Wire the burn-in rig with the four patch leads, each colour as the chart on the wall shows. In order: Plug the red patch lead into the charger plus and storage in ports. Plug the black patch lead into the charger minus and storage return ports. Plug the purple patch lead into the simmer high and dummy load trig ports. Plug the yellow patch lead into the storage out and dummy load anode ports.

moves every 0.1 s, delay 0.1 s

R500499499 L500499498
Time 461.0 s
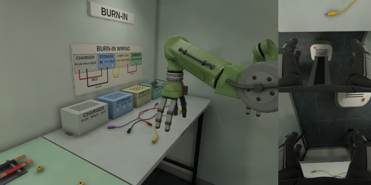C514 R628560437500600500441500419126t518426647i518574647m482574647r482426647e648525368 L529560403500600500559500581126t518574647i518426647m482426647r482574647e564513336

R500496498 L500496498
R500489498e500491501 L501489499e499490501
R501482499e500484501 L501482499e500483501
R501479499e500480501 L500479499e499480501
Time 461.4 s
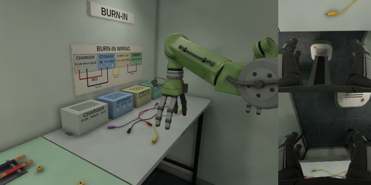C514 R628557437500600500441500419126t518426647i518574647m482574647r482426647e648523368 L529557403500600500559500581126t518574647i518426647m482426647r482574647e564511336

R500483498e500483500 L500483498e499482500
R500490498e500491500 L500490498e500489500
Re500497500
hold
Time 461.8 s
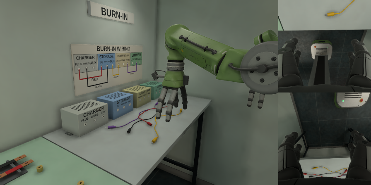C514 R628551437500600500441500419126t518426647i518574647m482574647r482426647e648516368 L529552403500600500559500581126t518574647i518426647m482426647r482574647e564504336

hold
hold
L501499498
hold
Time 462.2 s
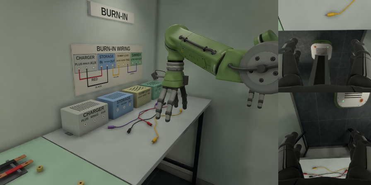C514 R628551438500600500441500419126t518426647i518574647m482574647r482426647e648516368 L529552403500600500559500581126t518574647i518426647m482426647r482574647e564504336

hold
hold
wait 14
R499500497500501500500t500501500i500499500m500499500r500501500 L500499499500490500500t500499500i500501500m500501500r500499500
R498500496500502500500t500507500i500494500m500494500r500506500 L500499499500478500500t500493500i500507500m500507500r500493500
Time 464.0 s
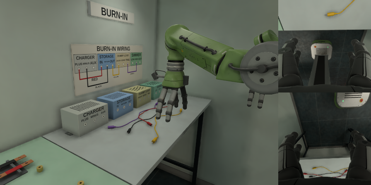C514 R628551437500600500441500419126t518426647i518574647m482574647r482426647e648516368 L529552403500600500559500581126t518574647i518426647m482426647r482574647e564504336

R499500497500502500500t500512500i500488500m500488500r500512500 L500499498500466500500t500488500i500512500m500512500r500488500
R500499498t500511500i500489500m500489500r500511500 L501499498500461500500t500489500i500511500m500511500r500489500
Rt500509499i500490499m500490499r500510499 L501500498500474500500t500491500i500511500m500511500r500489500
Rt500506500i500489500m500489500r500511500 L500499498500490500500t500494500i500511500m500511500r500489500
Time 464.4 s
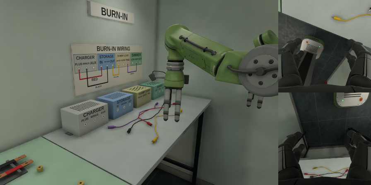C514 R627551437500600500439500421109t518437647i518563647m482563647r482437647e648516368 L529552403500600500517500599109t518563647i518437647m482437647r482563647e563505336

Rt500505500i500489500m500489500r500511500 Lt500495500i500511500m500511500r500489500
Rt500505500i500488500m500488500r500512500 L500499499t500495500i500511500m500511500r500489500
Rt500507500i500489497m500489497r500511497 Lt500493500i500511497m500511497r500489497
Rt500508500i500489492m500489492r500511492 Lt500492500i500511493m500511493r500489493
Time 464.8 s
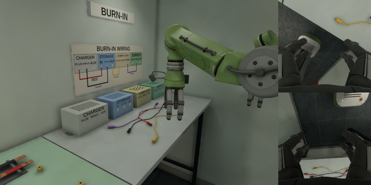C514 R628551437500600500439500421089t518445647i518550647m482550647r482450647e648516368 L529552403500600500508500600089t518555647i518450647m482450647r482550647e563506336

Rt500508500i500487486m500487486r500513486 Lt500492500i500512487m500512487r500488487
R500499498t500509497i500488487m500488487r500512487 L501498497t500492497i500512487m500512487r500488487
R501499497t500509493i500489491m500489491r500511491 Lt500491494i500511491m500511491r500489491
Rt500509490i500490497m500490497r500510497 Lt500491490i500510496m500510496r500490496
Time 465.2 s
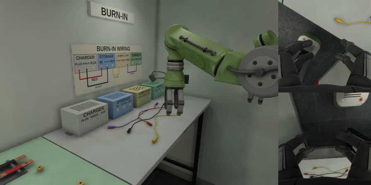C514 R627551437500600500439500421062t518455646i518533634m482533634r482467634e648516368 L529551403500600500508500600063t518545646i518466635m482466635r482534635e563506336

Rt500511487i500494499m500494499r500506499 Lt500490487i500502498m500502498r500498498
Rt500511491i500495500m500495500r500505500 Lt500489489i500504499m500504499r500496499
Rt500509495i500497500m500497500r500503500 Lt500491494
Rt500506498 Lt500493498
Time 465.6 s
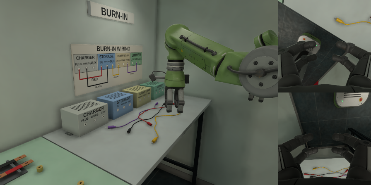C514 R628551436500600500439500421039t518469632i518524631m482524631r482476631e648516367 L529551403500600500508500600042t518532632i518473631m482473631r482527631e563506336

Rt500505499 Lt500504504i500503499m500503499r500497499
Rt500505500 Lt500498500i500512495m500512495r500488495
R500499498t500506499i500496498m500496498r500504498 L500499498501498500500t500497499i500500501m500500501r500500501
R498499498501501500500t500500499i500498500m500498500r500502500 L500499498501490501500i500497502m500497502r500503502
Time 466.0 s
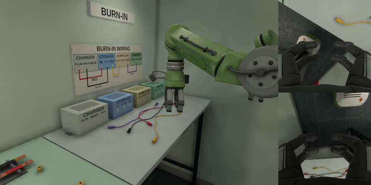C514 R628551436500600500439500421029t518477631i518522631m482522631r482478631e648516367 L529551403500600500508500600034t518529633i518479629m482479629r482521629e563506336

R496499498501502500500t500499500i500500501m500500501r500500501 L501499498500478501500
R493500498500504500500t500499501i500502501m500502501r500498501 L501499498500465500500
R490501497500506500500 L500499499500455500500i500499500m500499500r500501500
R486501496500508500500e498496501 L500500499500450500500
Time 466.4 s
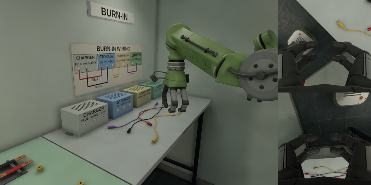C514 R626551436500600500436500423027t518478630i518521631m482521631r482479631e648517368 L529551403500600500477500597032t518524631i518476631m482476631r482524631e564507336

R483501496500510500500e497496502 L500499499500449500500e499501502
R482501496500510500500e497499503 L500499498500449500500e499498501
R482501496500510501500 L500499498500449500500
R483501496500510501500e497500503 L501499498500450500500
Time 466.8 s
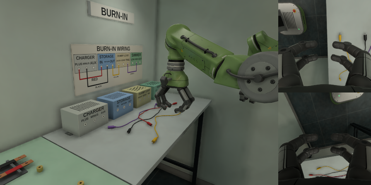C514 R619552435501600500426500432027t518478631i518522631m482522631r482478631e647516368 L529551403500600500416500554032t518524631i518476631m482476631r482524631e563508336

R484502495500510500500 L501499499500450500500
R484501494500510500500 L500499499500449500500
R484501494501510500500e497498502 L500500498500449500500
R484502494501510501500 L500499498500449500500
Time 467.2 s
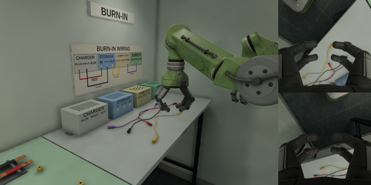C514 R611553434501600500417500445028t518478631i518522631m482522631r482478631e645517370 L529551403500600499402500481032t518524631i518476631m482476631r482524631e563510337

R485502493500511501500 L501499498500449500500
R486501493500511500500e496499502 L500499498500450500500e499500502
R487501492500510500500 L500500498500452500500
R487501492500510501500 L500499499500460500500
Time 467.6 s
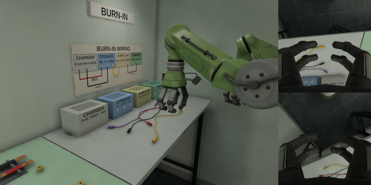C514 R605555432501600500409501459028t518478631i518522631m482522631r482478631e644516370 L529551403500600499443499418032t518524631i518476631m482476631r482524631e563511338

R487502491500510501500e497500500 L501499498500470500500
R488502491500510500500 L501499493500481500500
R489502490500510500500 L501501486500488500500
R489501489500510500500 L500502478501488500500
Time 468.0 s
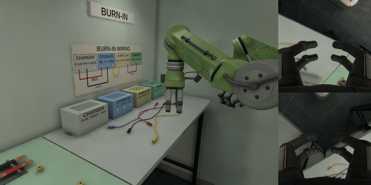C514 R599556428501600500404500473028t518478631i518522631m482522631r482478631e643516370 L529551402501600499486499401032t518524631i518476631m482476631r482524631e563512337

R489501489500510500500e498499499 L500503472500485500500e501509490
R490501489500510500500 L500503469500483500500
R491502488500510500500 L501503468500483500500
R491502487500510501500 L502504467500482500500
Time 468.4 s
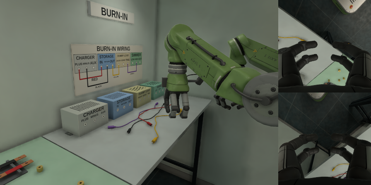C514 R594557424501600500401501489028t518478631i518522631m482522631r482478631e642517369 L529553391500600500508500400032t518524631i518476631m482476631r482524631e564518329

R491501488501510501500 L501503468500482500500
R492502488500511500500 L501504468499482500500
R492502487500510500500 L500504469499482500500
R493502487500510500500 L500504469500482499500
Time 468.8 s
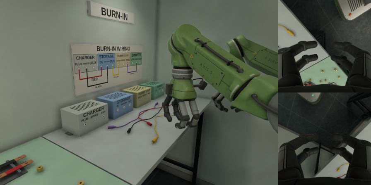C514 R590558419501600500400501505028t518478631i518522631m482522631r482478631e642519368 L529554378500600500535500406032t518524631i518476631m482476631r482524631e568520317

R494502486500510500500 L500504468500482499500
R494502485500510500500 L501504468499482500500
R494502485500510500500 L501504469499481500500
R495502485500510501500 L501504469499481500500
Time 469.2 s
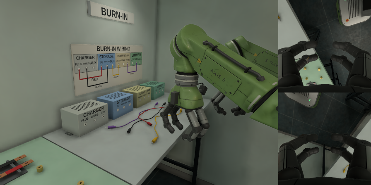C514 R587559414501600500402501520028t518478631i518522631m482522631r482478631e642521367 L529556364501600500559500420032t518524631i518476631m482476631r482524631e572522307

R496502485500511501500 L501504469499482500500
R496502484500510500500 L501504469500482500500
R496502484500510500500 L501504469500482500500
R497503483500510500500 L501504469499482500500
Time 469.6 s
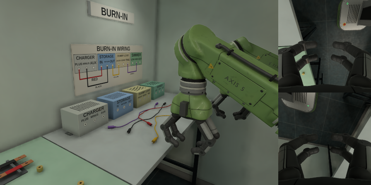C514 R584560407500600500406500535028t518478631i518522631m482522631r482478631e643524365 L529558351501600501580500440032t518524631i518476631m482476631r482524631e577523297

R497502483500510500500 L501504469499482500500
R498502483499510500500 L501504469500482500500
R498502483499510500500 L501504469500482500500
R498503482500510500500 L501504468499482500500
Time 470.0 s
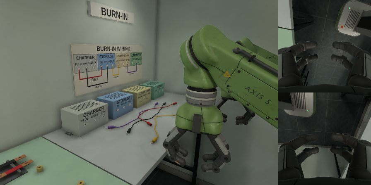C514 R583561400501600500413500549028t518478631i518522631m482522631r482478631e645526364 L529560337501600501593500464032t518524631i518476631m482476631r482524631e583525289

R498503482500510500500 L501504469499482500500
R498502483500511500500 L501504469499482500500
R498502484500510500500 L501504469499482500500
R498502485500509500500 L501504470499482500500
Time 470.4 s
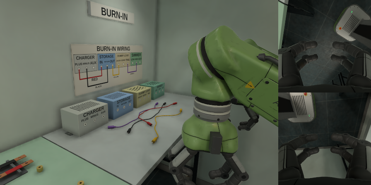C514 R581563392501600500422501563028t518478631i518522631m482522631r482478631e646527362 L529562324501600501600500491032t518524631i518476631m482476631r482524631e589527283

R499502487499507501500 L501503472500483500500
R500501491499505501500 L501502478500487500500
R500500495500503500500 L502502485499491500500
R500500498 L501501492
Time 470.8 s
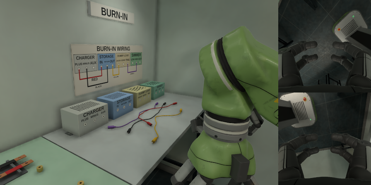C514 R580563387500600500429500571028t518478631i518522631m482522631r482478631e647529362 L530563312501600501599499515032t518524631i518476631m482476631r482524631e594529280

hold
hold
hold
hold
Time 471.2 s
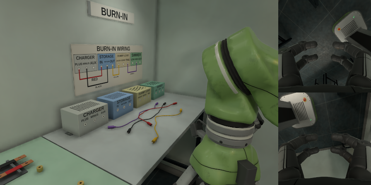C514 R580564387501600500430501572028t518478631i518522631m482522631r482478631e647529362 L530564310501600500598499519032t518524631i518476631m482476631r482524631e594529280

hold
R502500500 L501500501
hold
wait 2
B501499500
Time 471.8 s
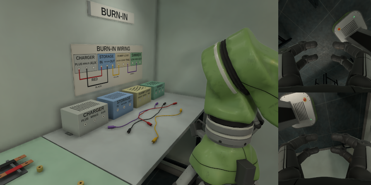C514 R580564387501600500430501571028t518478631i518522631m482522631r482478631e647529361 L530564310501600500598499519032t518524631i518476631m482476631r482524631e594529280

B504495500
B509490500
B514485501
B518480501
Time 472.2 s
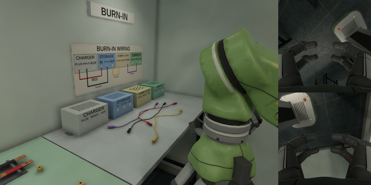C514 R580563389501600500430500571028t518478631i518522631m482522631r482478631e647529364 L529564313500600501598499519032t518524631i518476631m482476631r482524631e594529282

B522474501
B526469501
B530466501
B534462501
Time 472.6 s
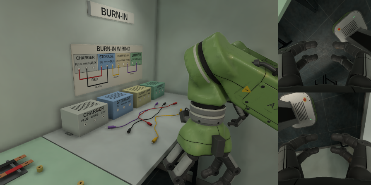C514 R579564406501600500430500571028t518478631i518522631m482522631r482478631e646529378 L528564329500600501598499519032t518524631i518476631m482476631r482524631e593529296

B537458501
B539455501
B542453501
B544451502
